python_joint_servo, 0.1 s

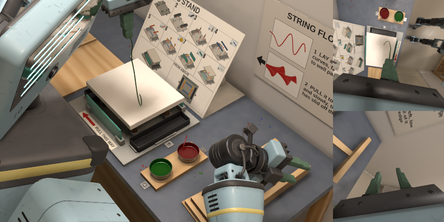R joints 73 40 -46 113 3 -95 -23, 619 -313 156, 76 -41 -50, 44 -24 87, 42. L joints 146 35 -86 96 117 -107 -26, 457 164 372, 0 0 -100, -100 5 0, 0. Torso joints 401. Base. Camera -26 -648 995, 43 58 -69, 80 -60 -1
right.servo_j([1.267, 0.691, -0.795, 1.973, 0.048, -1.664, -0.397])
right.gripper.move(0.042)
left.servo_j([2.557, 0.613, -1.501, 1.680, 2.047, -1.867, -0.462])
left.gripper.move(0.000)
torso.move(0.401)
base.move(0.000, 0.000, 0.000)

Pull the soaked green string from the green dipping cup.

left.servo_j([2.557, 0.634, -1.505, 1.679, 2.042, -1.874, -0.440])
